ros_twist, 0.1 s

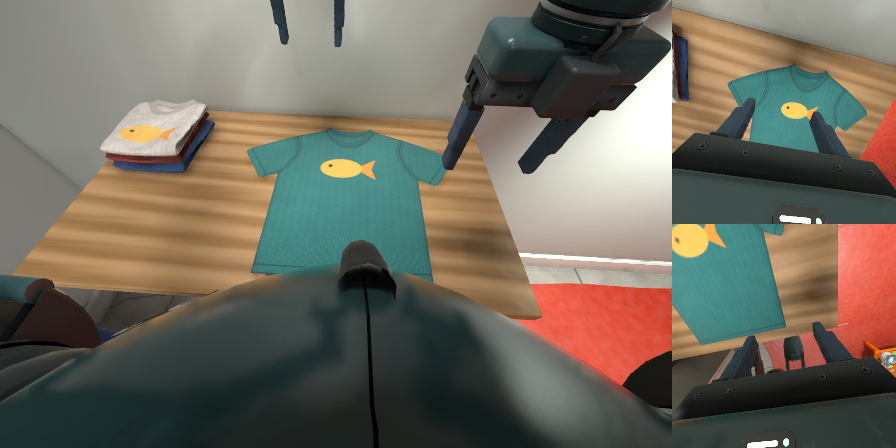R 332 -148 981, 0 0 -100, 2 -100 0, 77. L 573 88 1009, 16 1 -99, 1 -100 -1, 77. Base. Head 5 56. Camera 100 6 1172, 56 5 -83, 9 -100 0

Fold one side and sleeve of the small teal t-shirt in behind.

right_twist: {linear: {x: -0.062, y: 0.057, z: -0.121}, angular: {x: -0.02, y: 0.00, z: 0.03}}
right_gripper: {position: 0.070}
left_twist: {linear: {x: 0.055, y: -0.153, z: -0.129}, angular: {x: -0.01, y: -0.22, z: 0.00}}
left_gripper: {position: 0.069}
cmd_vel: {linear: {x: 0.000, y: 0.000}, angular: {z: 0.00}}
head: {pan: 0.00, tilt: 0.00}
